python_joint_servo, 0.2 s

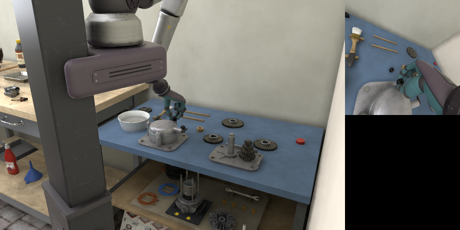R joints -20 81 23 100 50 -53 -22, 443 237 88, 1 1 -100, 98 -18 1, 13, tips 14 33 124, 24 60 125, 5 61 125, -10 43 56, -22 42 51. Torso joints 949. Base. Camera -314 -638 572, 60 70 -38, 76 -65 -1
arm.servo_j([-0.353, 1.416, 0.393, 1.754, 0.867, -0.926, -0.377])
arm.gripper.move(0.013)
arm.move_thumb(0.014, 0.033, 0.124)
arm.move_index(0.024, 0.060, 0.125)
arm.move_middle(0.005, 0.061, 0.125)
arm.move_ring(-0.010, 0.043, 0.056)
arm.move_little(-0.022, 0.042, 0.051)
torso.move(0.949)
base.move(0.000, 0.000, 0.000)

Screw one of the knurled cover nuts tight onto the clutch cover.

arm.servo_j([-0.374, 1.474, 0.519, 1.570, 1.357, -1.110, -0.325])
arm.gripper.move(0.000)
arm.move_thumb(0.017, 0.061, 0.112)
arm.move_index(0.021, 0.048, 0.120)
arm.move_middle(0.006, 0.049, 0.119)
arm.move_ring(-0.010, 0.043, 0.055)
arm.move_little(-0.022, 0.041, 0.051)
